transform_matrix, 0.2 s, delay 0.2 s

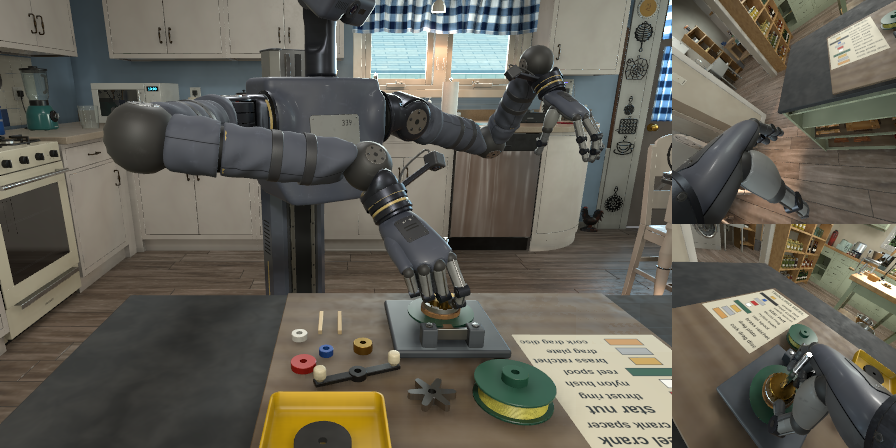R 553 -81 55, 4 29 -96, 99 -15 0, 29, tips 16 16 107, 16 77 107, 6 43 70, -10 41 61, -22 39 55. L 378 425 211, 0 0 -100, -100 0 0, 96, tips 15 12 123, 21 -106 124, 4 -106 125, -13 -107 122, -28 -104 102. Base. Camera 989 -514 344, -83 49 -28, 51 86 0
right matrix: 0.145 0.989 0.041 0.553 0.944 -0.151 0.292 -0.081 0.295 -0.004 -0.956 0.055; gripper: 0.029; thumb: 0.016 0.016 0.107; index: 0.016 0.077 0.107; middle: 0.006 0.043 0.070; ring: -0.010 0.041 0.061; little: -0.022 0.039 0.055
left matrix: 0.000 -1.000 -0.001 0.378 -1.000 0.000 -0.001 0.425 0.001 0.001 -1.000 0.211; gripper: 0.096; thumb: 0.015 0.012 0.123; index: 0.021 -0.106 0.124; middle: 0.004 -0.106 0.125; ring: -0.013 -0.107 0.122; little: -0.028 -0.104 0.102
base: 0.000 0.000 0.000

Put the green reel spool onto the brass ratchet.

right matrix: 0.145 0.989 0.044 0.554 0.946 -0.151 0.287 -0.082 0.290 0.000 -0.957 0.130; gripper: 0.021; thumb: 0.017 0.021 0.106; index: 0.017 0.073 0.107; middle: 0.006 0.044 0.074; ring: -0.010 0.040 0.066; little: -0.021 0.039 0.059
left matrix: 0.000 -1.000 -0.001 0.378 -1.000 0.000 0.000 0.425 0.000 0.001 -1.000 0.211
